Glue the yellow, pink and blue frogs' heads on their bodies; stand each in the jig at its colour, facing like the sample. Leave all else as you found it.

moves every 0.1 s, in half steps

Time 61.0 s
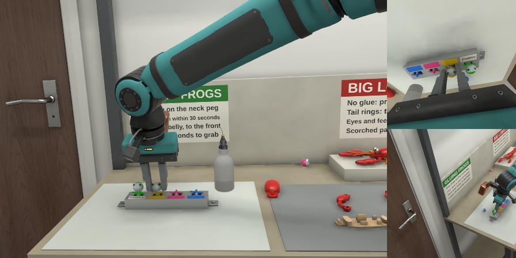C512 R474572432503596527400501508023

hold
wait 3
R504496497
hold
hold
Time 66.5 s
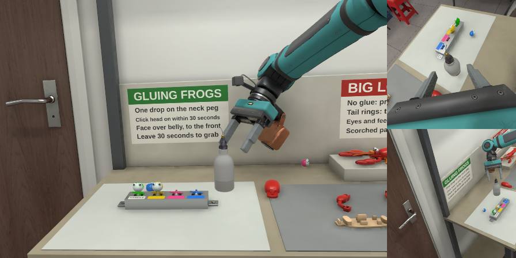C512 R519556453443573463445500584072

R497502496
R495508495
R488520490
R481530487500500500492
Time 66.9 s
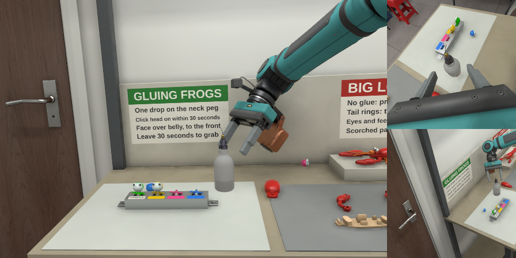C512 R518558452443573463445500584072

R476538482
R474542483
R474540483
R477538484
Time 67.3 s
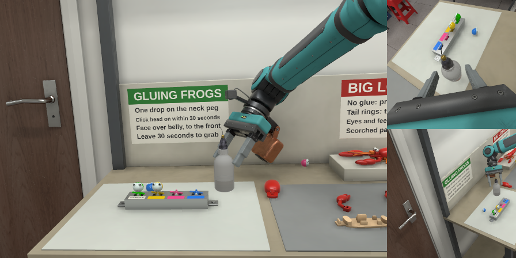C512 R514564450443573463445500584064

R483528485
R488518490
R495508495
hold
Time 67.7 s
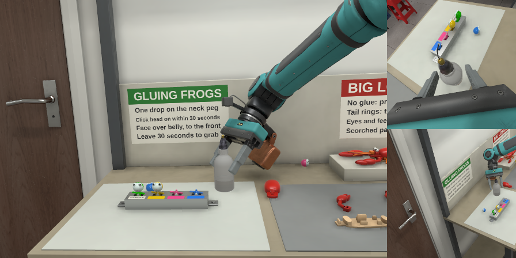C512 R512568448443573463445500584064

hold
R502498498500500500482
hold
hold
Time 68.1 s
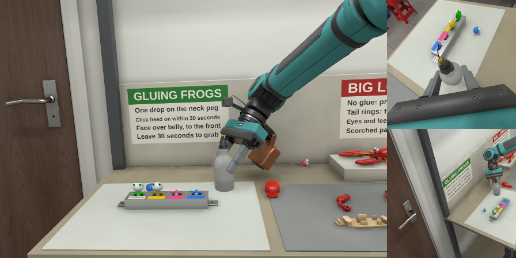C512 R512568448443573462445500584047

hold
hold
hold
R500492498500500500497
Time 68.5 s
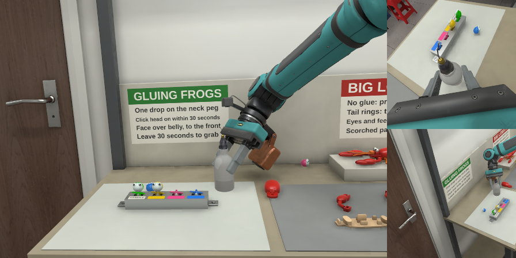C512 R512568448443573462445500584047

R500484498502498498500
R496466501507494493500
R492452502513488483500
R483448505525476469500
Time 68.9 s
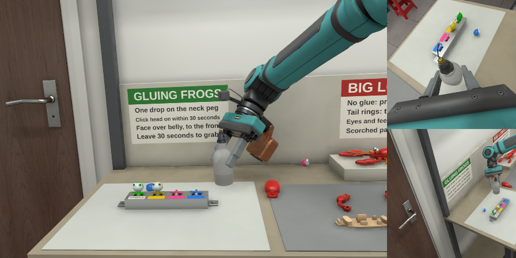C512 R511563448448577463442500582047

R473456507536466454500
R463470511549456446500
R456484513559452444500
R454496513563450445500
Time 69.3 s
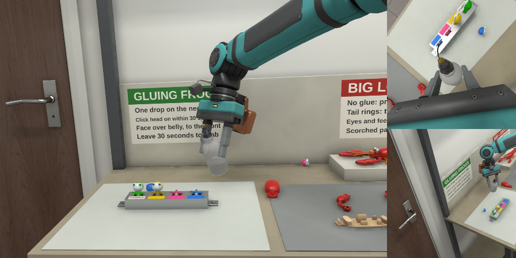C512 R505559450481596478425500566047

R452504513568450450500
R452510513571450454500
R452512513576448459500
R452520515579448465500
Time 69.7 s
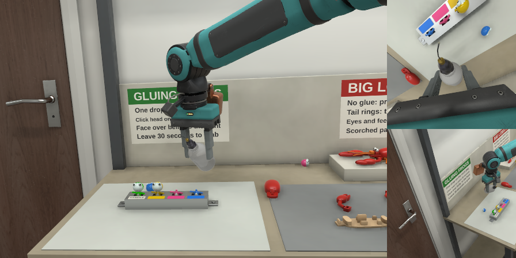C512 R498561453508598515409501542047

R452528515580448470500
R454542517575450479500
R460552514568456485500
R471554510549466493500
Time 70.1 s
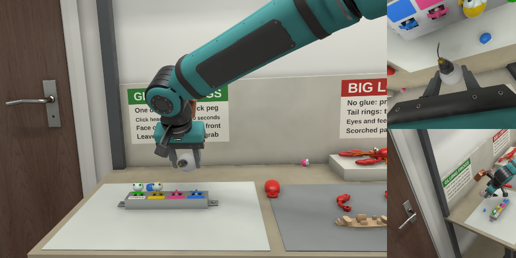C512 R490568455510582556401501517047

R484546503530478496500
R494530501514490499500
R500514500506496501500
R502504500
